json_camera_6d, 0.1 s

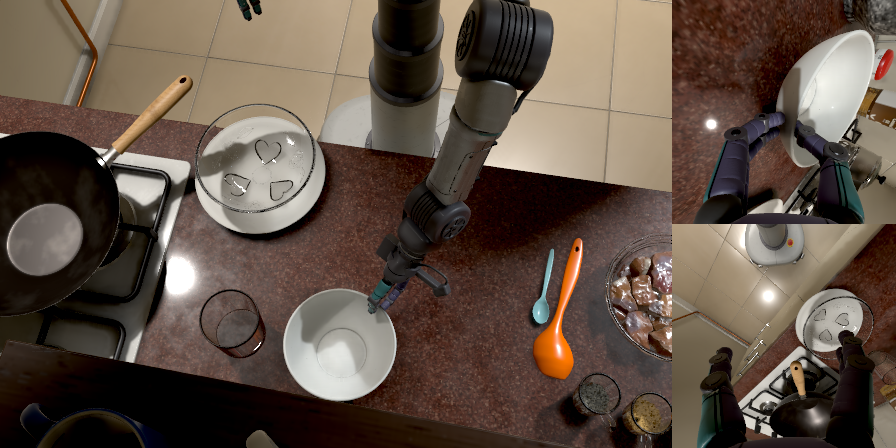R -134 -309 964, 6 37 93, 56 76 -34, 83, tips 0 -50 96, 8 49 97, -8 49 97. L 56 109 1005, -39 73 56, -56 29 -77, 4, tips 0 9 96, 8 -5 95, -8 -8 97. Camera 1034, -6 -37 -93
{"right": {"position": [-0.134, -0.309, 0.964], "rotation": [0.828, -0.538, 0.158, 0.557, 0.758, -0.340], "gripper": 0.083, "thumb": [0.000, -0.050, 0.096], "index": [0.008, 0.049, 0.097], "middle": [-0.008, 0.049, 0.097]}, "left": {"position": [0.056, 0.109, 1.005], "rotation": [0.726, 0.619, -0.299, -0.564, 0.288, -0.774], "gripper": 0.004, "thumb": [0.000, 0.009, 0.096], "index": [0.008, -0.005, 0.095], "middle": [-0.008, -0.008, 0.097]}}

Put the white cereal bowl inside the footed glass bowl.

{"right": {"position": [-0.134, -0.309, 0.964], "rotation": [0.828, -0.538, 0.159, 0.557, 0.758, -0.340], "gripper": 0.083, "thumb": [0.000, -0.050, 0.096], "index": [0.008, 0.049, 0.097], "middle": [-0.008, 0.049, 0.097]}, "left": {"position": [0.056, 0.108, 1.004], "rotation": [0.727, 0.619, -0.299, -0.563, 0.288, -0.774], "gripper": 0.001, "thumb": [0.000, -0.023, 0.065], "index": [0.008, 0.019, 0.078], "middle": [-0.008, 0.021, 0.075]}}
